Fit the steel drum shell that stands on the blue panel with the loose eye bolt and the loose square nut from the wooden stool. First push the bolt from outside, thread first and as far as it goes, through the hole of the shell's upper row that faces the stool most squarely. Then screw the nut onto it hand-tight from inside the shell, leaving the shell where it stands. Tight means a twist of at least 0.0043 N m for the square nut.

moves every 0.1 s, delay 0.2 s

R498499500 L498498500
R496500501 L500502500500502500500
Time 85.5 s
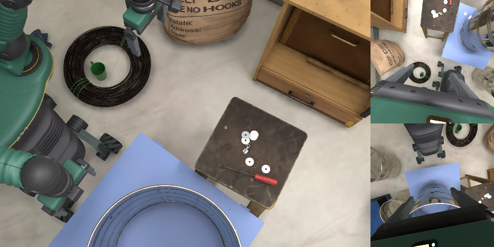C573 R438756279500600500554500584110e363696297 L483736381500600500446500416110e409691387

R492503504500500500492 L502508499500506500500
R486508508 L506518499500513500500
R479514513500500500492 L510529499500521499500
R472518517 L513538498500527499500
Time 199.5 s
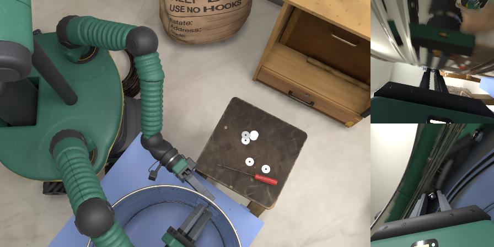C573 R525804273561500579560566454032e452746263 L529804278570500429502600503013e476754387

R499498501465499453500
R498498501465500454500
R499498500465500454500
R499498500465500454500
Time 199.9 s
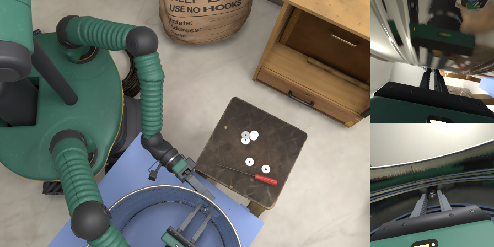C573 R525804272561500579579486440032e450747261 L529804278570500429502600503013e476754387

R499498501465500454500
R499498501465500453500
R499498501465499453500
R499499500465500454500
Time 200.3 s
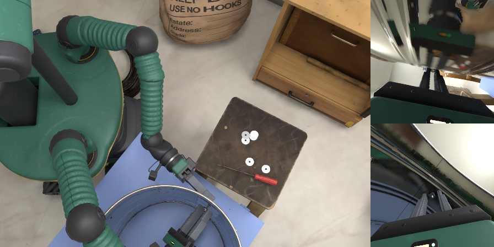C573 R525804273561500579543416467032e447747259 L529804278570500429502600503013e476754387

R499498500465500454500
R498498501465500454500
R499498501465500454500e496503497
R499498501467500457468
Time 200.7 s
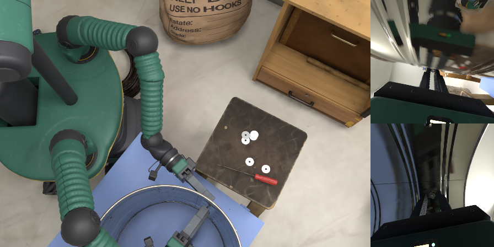C573 R525804272561500579478404517032e444748257 L529804278570500429502600503013e476754387

R499498501479500472500
hold
hold
hold
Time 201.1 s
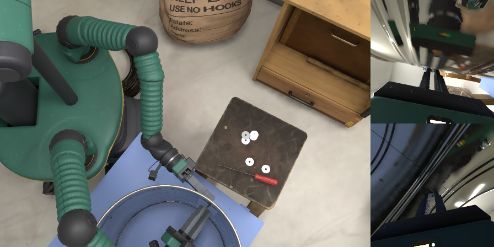C573 R525804273561500579437439548016e441749256 L529804278570500429502600503013e476754387

R499498500500500500500
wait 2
R499498500514500519500
R499498500528500538500
R499498500534500546500
R499498501535500546500
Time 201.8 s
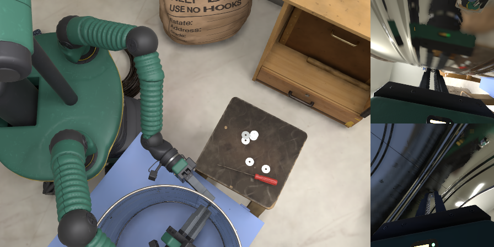C573 R525804273561500579444429543015e442748256 L529804278570500429502600503013e476754387

R499498501535500546500
R499498501535500546500
R499498501535500546500
R499498501535500546500
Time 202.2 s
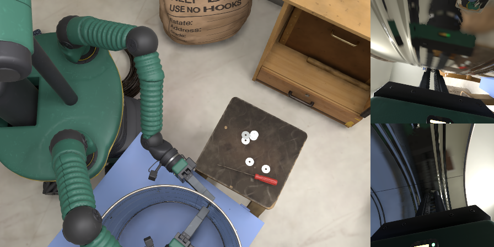C573 R525804273561500579514402489015e446747259 L529804278570500429502600503013e476754387

R499498501535500546500
R499498501535500546500
R499498501535500546500
R499498501535500546500
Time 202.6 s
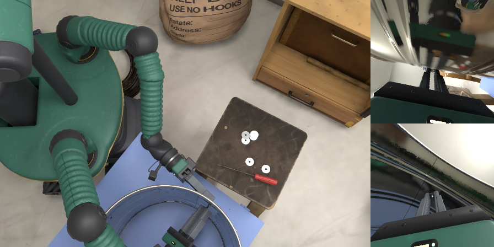C573 R525804273561500579568449448015e448747260 L529804278570500429502600503013e476754387

R499498500535500546500
R499497500535500546500
R499498500535500546500
R499498501535500546500
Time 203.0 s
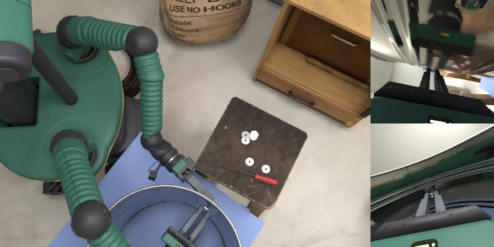C573 R525804273561500579578521441015e450747261 L529804278570500429502600503013e476754387

R499498501535501546500
R499498501535501546500
R499498501535500546500
R499498500535500546500
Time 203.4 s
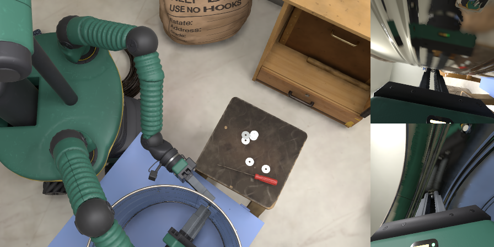C573 R525804273561500579538588471015e452746263 L529804278570500429502600503013e476754387

R499498500535500546500
R499498500532500543517
R499498500520500527500
R499498500508500510500
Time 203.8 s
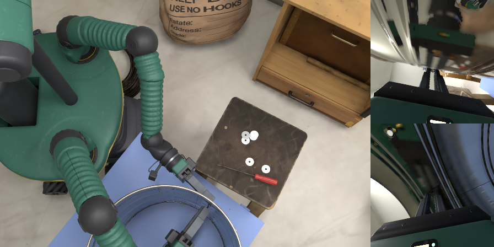C573 R525804273561500579472594521015e454746264 L529804278570500429502600503013e476754387

hold
hold
hold
R499498501
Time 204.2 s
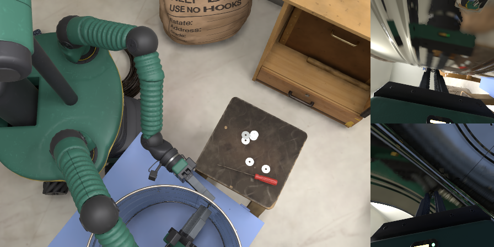C573 R525804273561500580451579537015e455747264 L529804278570500429502600503013e476754387

hold
R499498501497500496500
R499498501485500481500e502501500
R499498501473500464500
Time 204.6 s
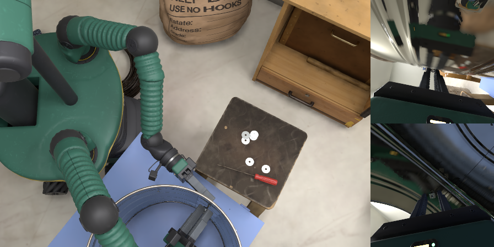C573 R525804273561500579451579537032e455747264 L529804278570500429502600503013e476754387

R499498501467500455500
R499499501465500453500
R499498501465500453500
R499498500465500454500
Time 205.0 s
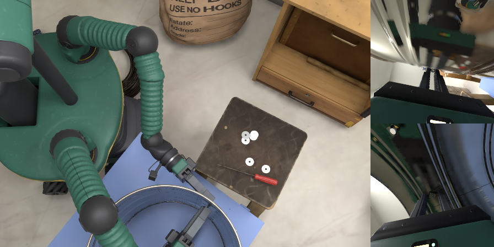C573 R525804273561500579491599507032e454746264 L529804278570500429502600503013e476754387

R499498500465500454500
R499498501465500453500
R499498501465500453500
R499498500466500454500
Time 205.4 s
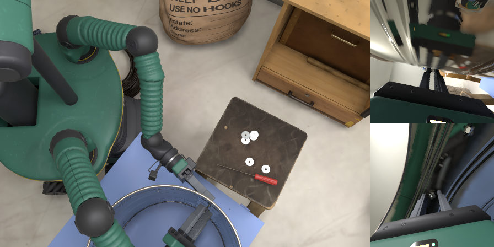C573 R525804273561500579554573458032e452746263 L529804278570500429502600503013e476754387

R499498500466500454500
R499499501465500454500
R499499501465500454500
R499498501465500453500e498502497
